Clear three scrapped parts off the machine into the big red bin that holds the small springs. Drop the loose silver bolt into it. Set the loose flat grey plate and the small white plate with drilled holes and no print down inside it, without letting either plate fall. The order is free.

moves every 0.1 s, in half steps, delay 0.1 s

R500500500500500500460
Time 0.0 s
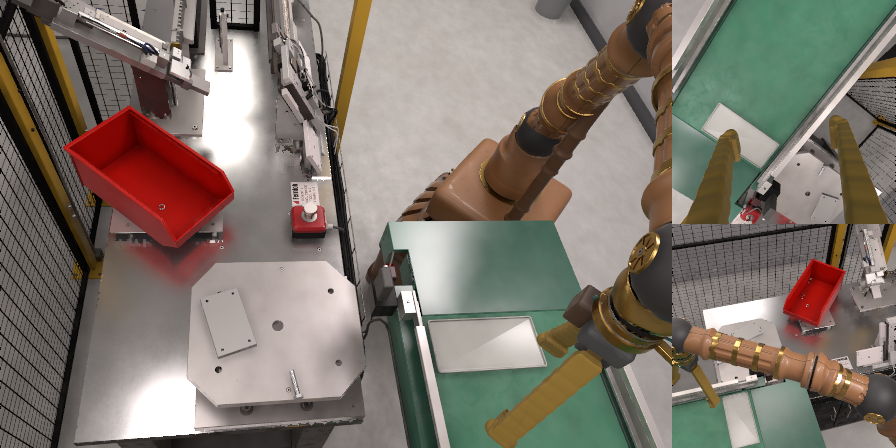C555 R592669302500600500437500422140

R492502503500500500460
R481508509500500500460
R461518519496504499500
R439528526491512495500
R421536535487518492462
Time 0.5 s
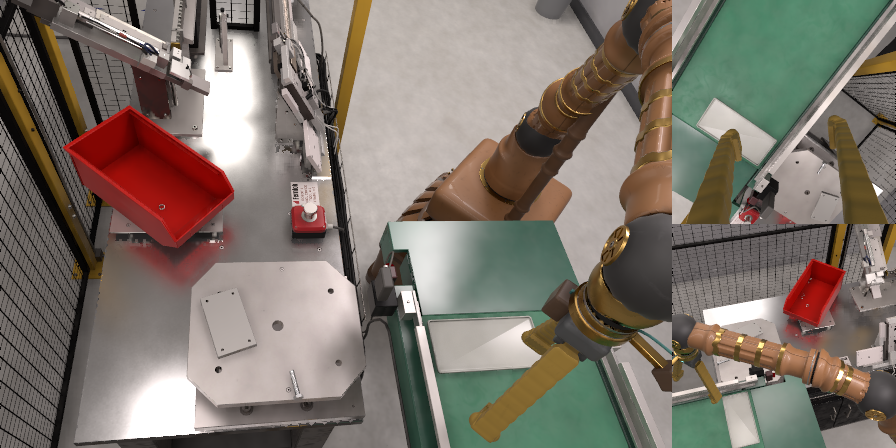C555 R586672305501600498435499424133

R413540539482520491500
R411540539480522491500
R411540539480522491500
R413542539482522489500
R413542541482522487500
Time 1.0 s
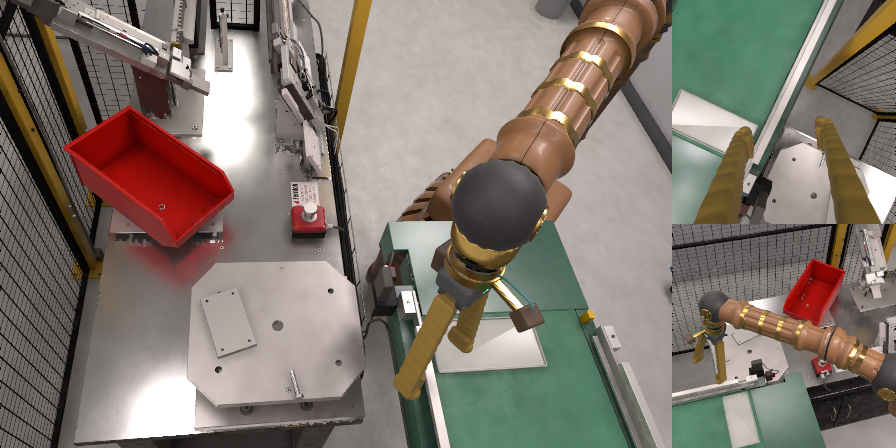C555 R562683315509598481422495438099

R413544541482522487500
R413546539484522487500
R415548538486522488500
R415550538486520488500
R417550540488514490500
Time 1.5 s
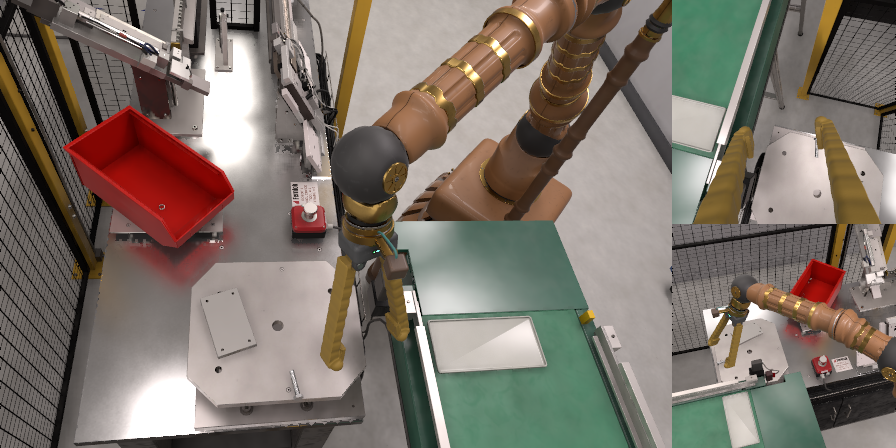C555 R539695326516592464410498456099

R417554540495508495500
R419554540
R419558540
R419558540
R419560540
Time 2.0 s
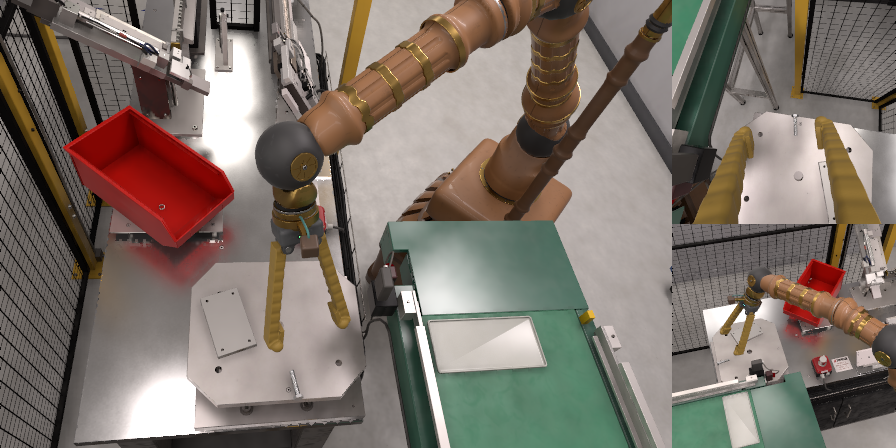C555 R517710337518590460408501460099

R421560539
R422560541
R422560541
R423562539
R429556536
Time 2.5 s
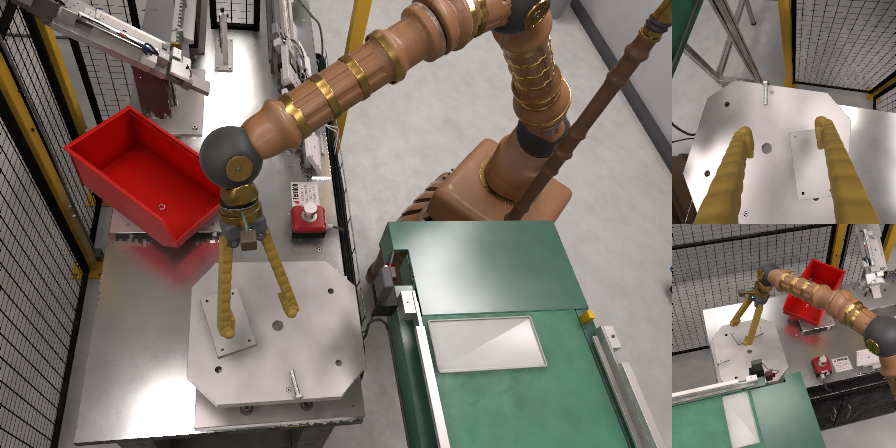C555 R496727348518590460408501460099

R440546530
R455536524
R472522515
R485512507
hold
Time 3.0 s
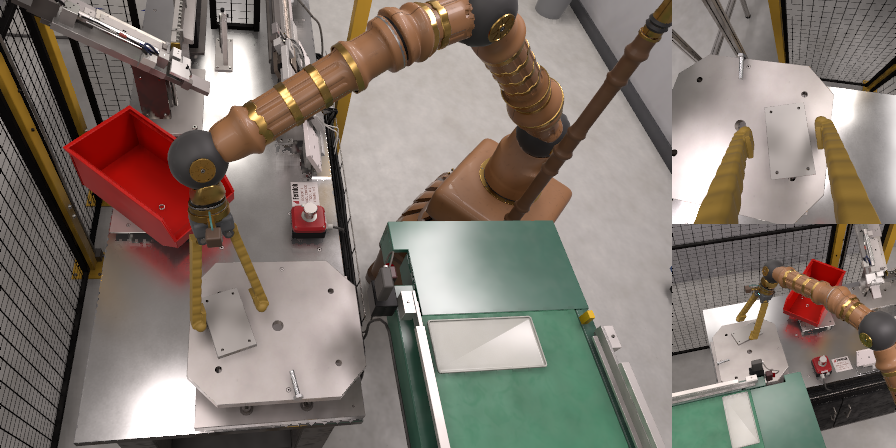C555 R483737354518590460408501460099

hold
hold
hold
R500510498
R499522494
R501530492
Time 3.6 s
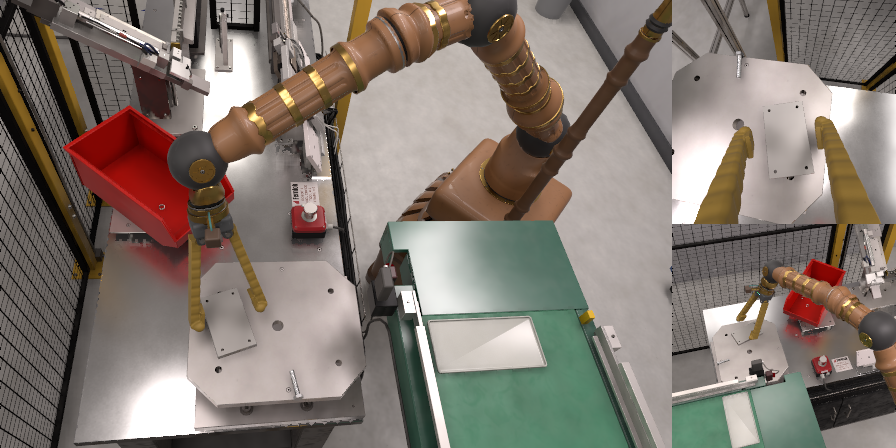C555 R483738354517590460408500461099

R503528491
R503524493
R501516496
hold
R502502500
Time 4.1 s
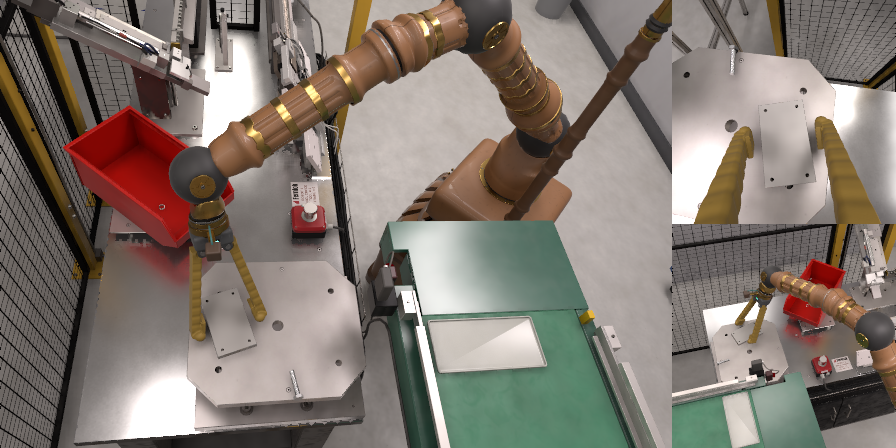C555 R483745352517590460408500461099

R502500500498500500470
hold
hold
hold
hold
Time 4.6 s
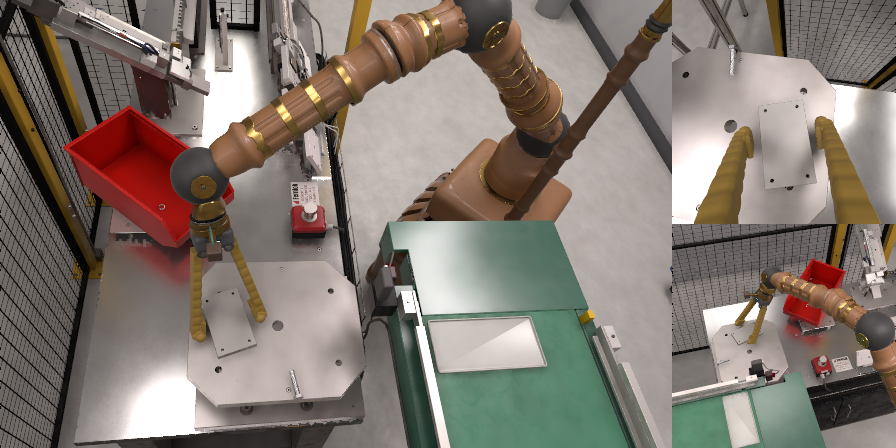C555 R483745352517590459408500461099

hold
hold
hold
hold
hold
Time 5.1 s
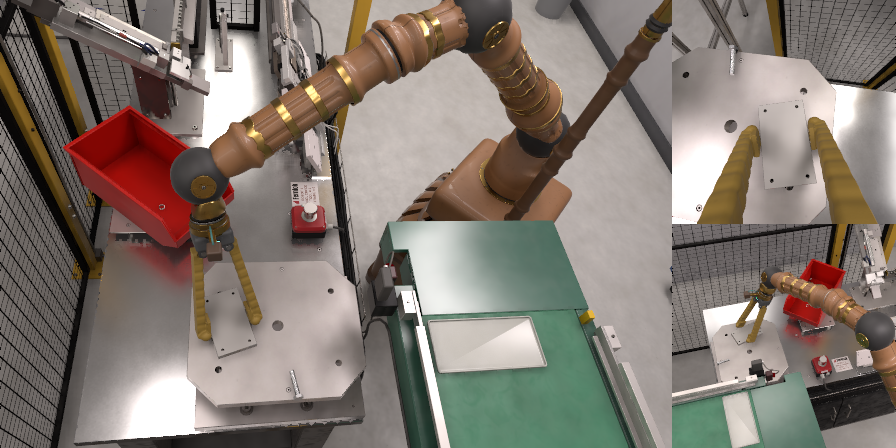C555 R483745352517590459408500461077

hold
hold
R498492502
R497480507500502502500
R494462513499502504500
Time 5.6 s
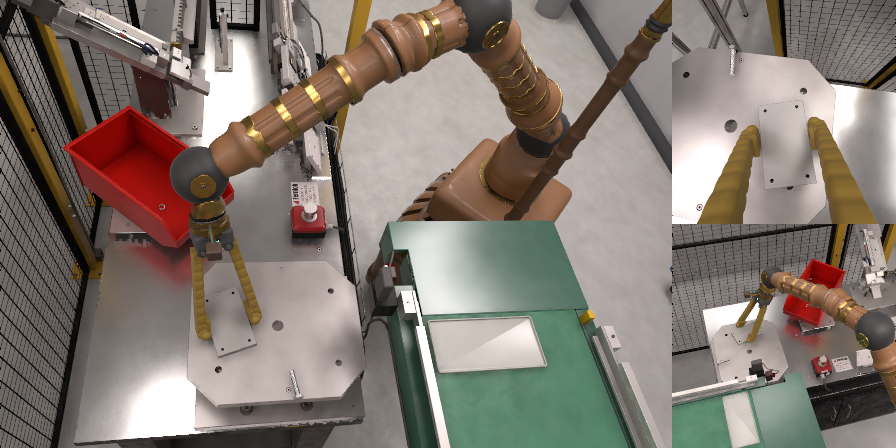C555 R483745352517590459408500461077

R488448524497504505500
R477438544497506505500
R466440562499508504500
R458454578498510502500
R452470589500510502500
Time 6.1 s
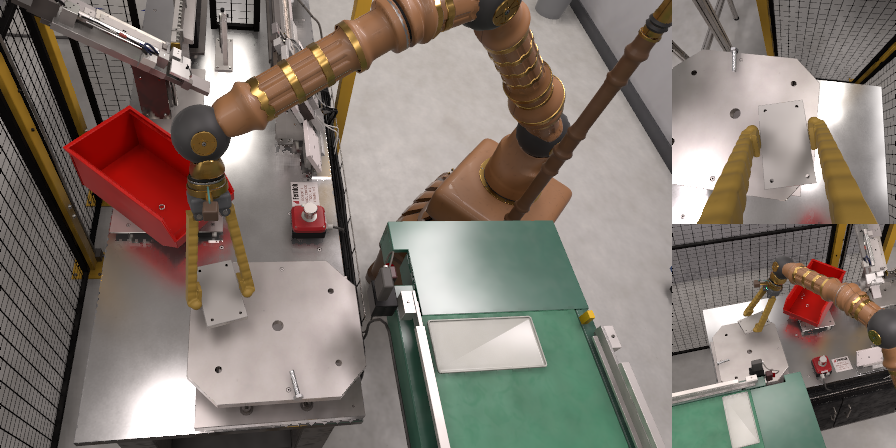C555 R477731363511589456406495466077

R451484593502508502500
R451492593
R451500593504490499500
R449502594506476499500
R449504594506470497500
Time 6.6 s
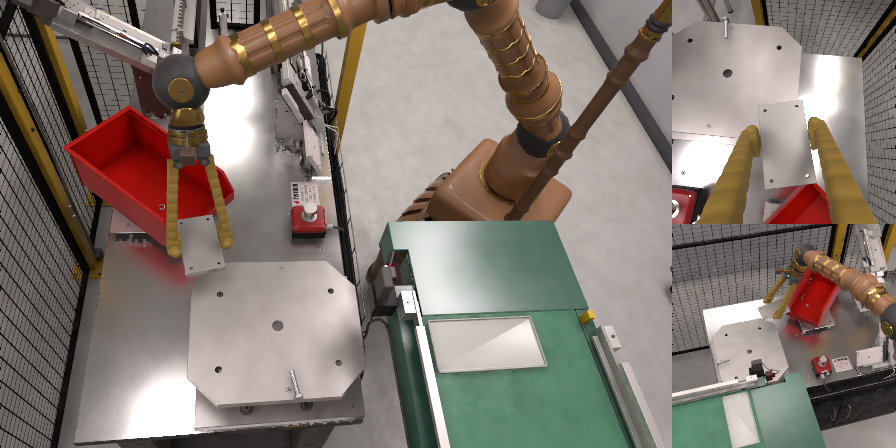C555 R464729389511590458406495465077

R451506593506468497500
R451508593504466497500
R449510594504466497500
R451512593502466498500
R451512593501466496500
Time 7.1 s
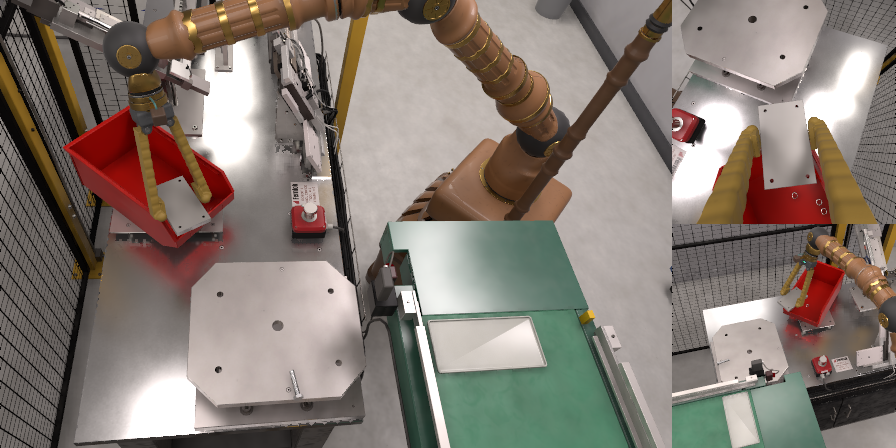C555 R450731414525591466421498439077

R449514594501466496500
R452516589501468496500
R457514582500474498500
R463512571500482498500
R472508551
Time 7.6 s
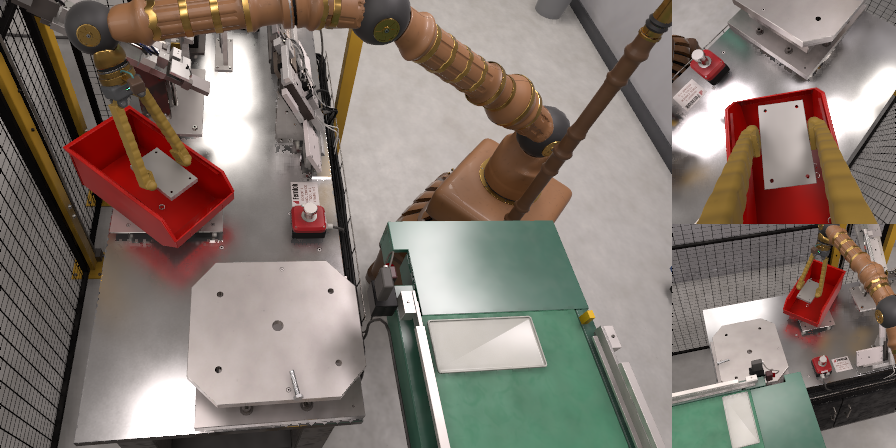C555 R438734438535590473440499420077

R483506529
R492500513
hold
hold
R500498500
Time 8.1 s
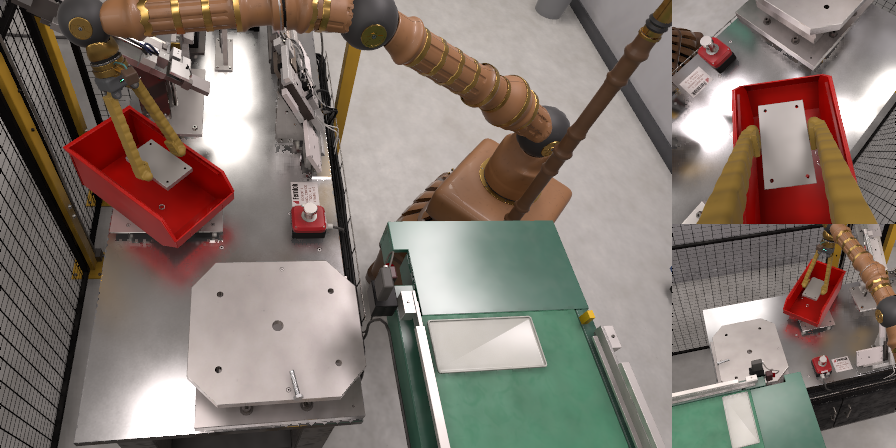C555 R435736443536590474442500419077

R500502500
R500516500500500502500
R502536498
R506566497
R510590496
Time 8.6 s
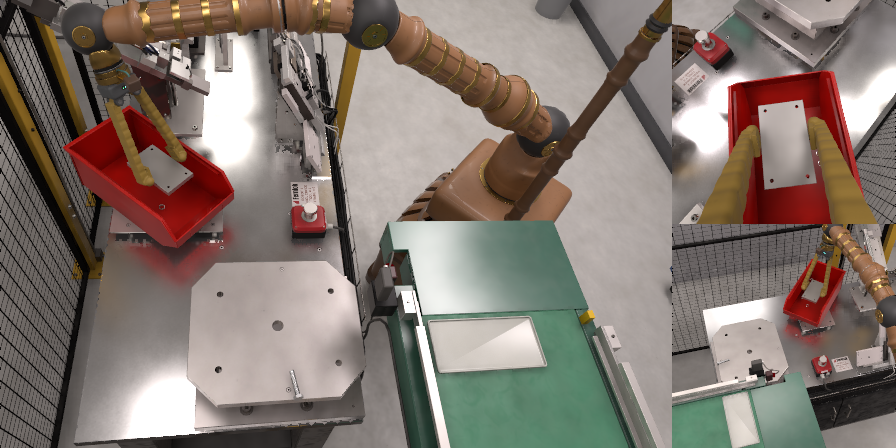C555 R435742443535590474442500419077

R510596496
R510588496
R508568497
R506546499
R502526500
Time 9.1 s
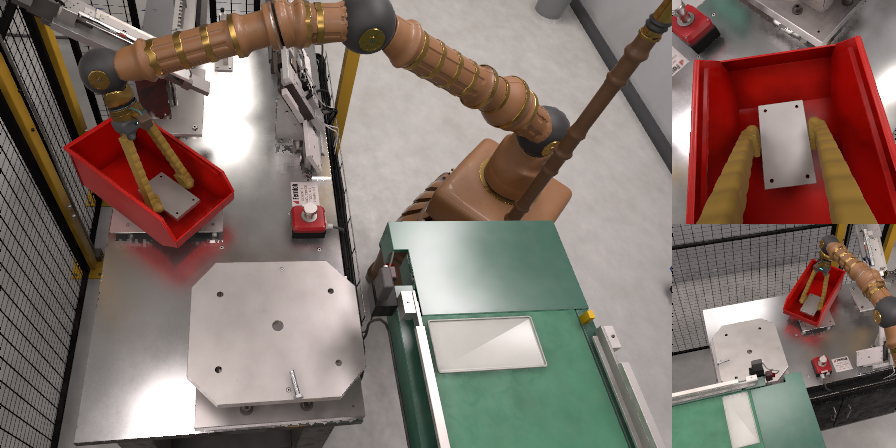C555 R437765442536590474442500419077

R502514500
hold
hold
hold
R500502500502500500514
R500502500500500500513
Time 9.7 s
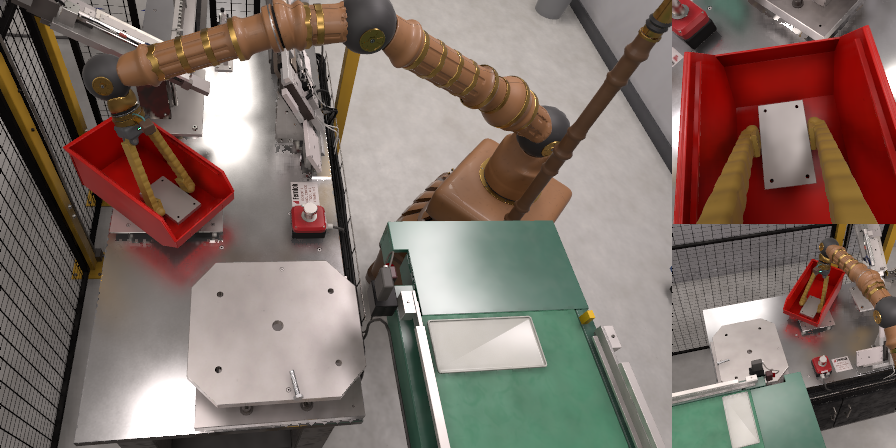C555 R437768442535590474442499419077

hold
hold
hold
hold
hold
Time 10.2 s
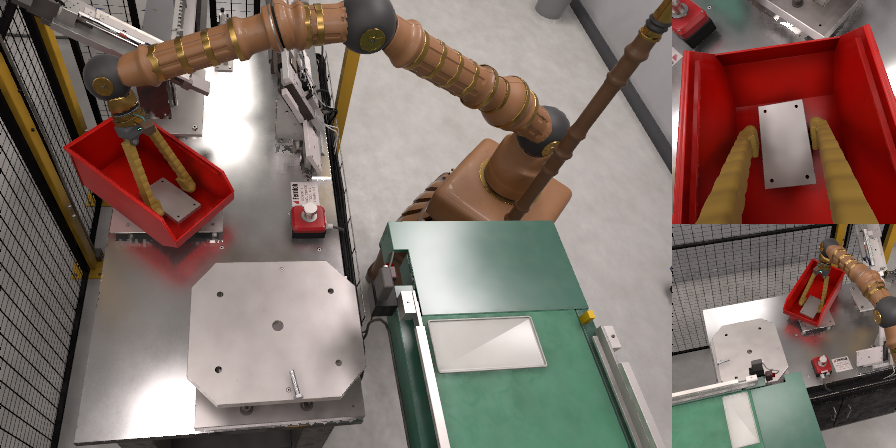C555 R437768442535590474442499419087

hold
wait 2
R502486500
R500468500500500502460
R500438500499500506460
R500414500500500510460
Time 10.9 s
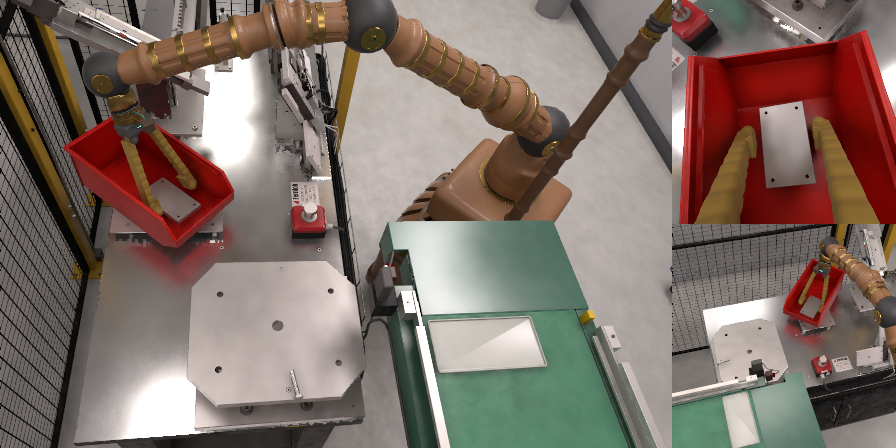C555 R438765442535590474442499419090

R502398500498500511500
R507396503498500511500
R520400513499504508460
R536408524503508504460
R555428539510514496465
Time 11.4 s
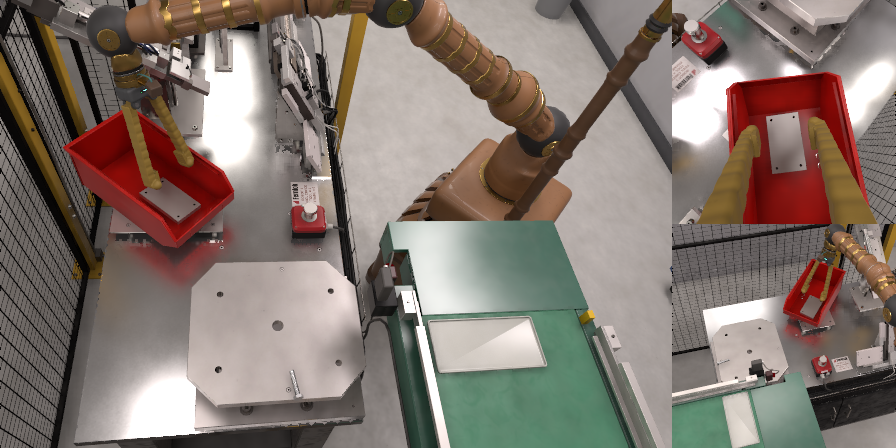C555 R439740443526593473441493420073

R573452551515520491500
R584478557518524489500
R587494561520526487500
R587510561522526486500
R587520559524526486500
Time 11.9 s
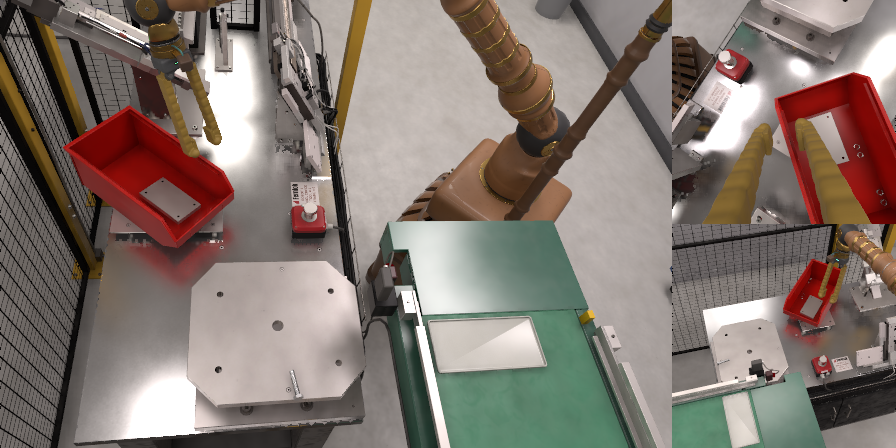C555 R459729456527594479427506432038

R585528559526526484500
R585532559526526484500
R584534557524524486500
R584532557524524488500
R585534559526524488500
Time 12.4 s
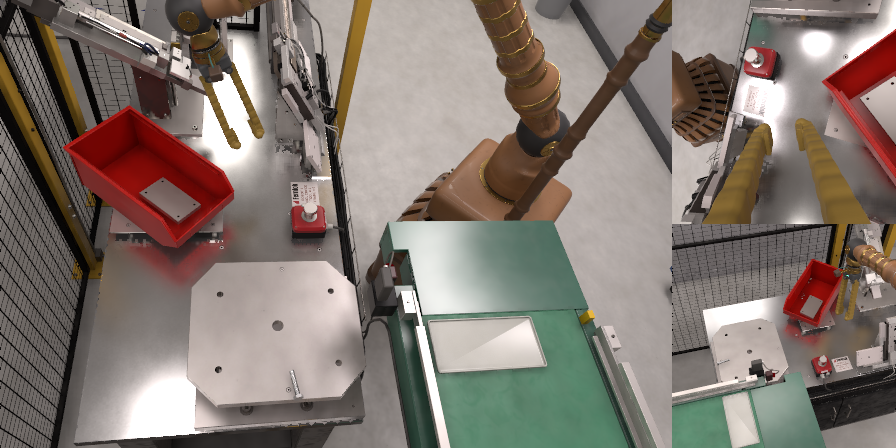C555 R482736472535593491415528456038

R585534559526524488500
R585534559526522488500
R581534558524520488500
R571530549518516489500
R559526541513510490500
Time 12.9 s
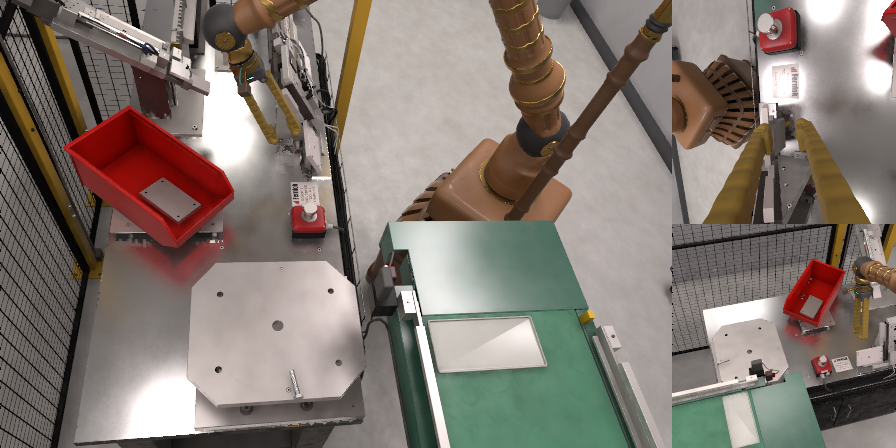C555 R505746487544590502412544483038

R543518527509506492500
R525510516505502495500
R512504508
hold
hold
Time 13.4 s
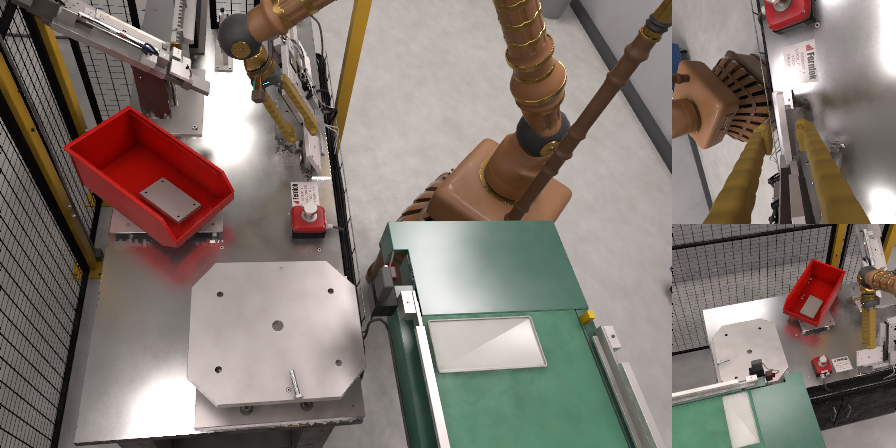C555 R515750494549587505413549491038

hold
R504506499
R508514501500500498500
R511520502
R513522504
